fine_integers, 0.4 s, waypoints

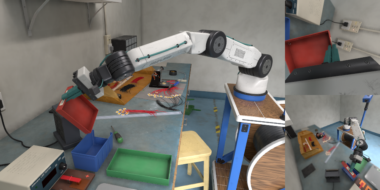R 992 635 265, 84 23 -49, 35 47 81, 1. Camera 567 1207 538, 23 -90 -37, -97 -25 0
99171,63473,26534,9956,19769,8672,149

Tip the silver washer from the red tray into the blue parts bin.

98940,63601,26734,9699,19604,8801,45
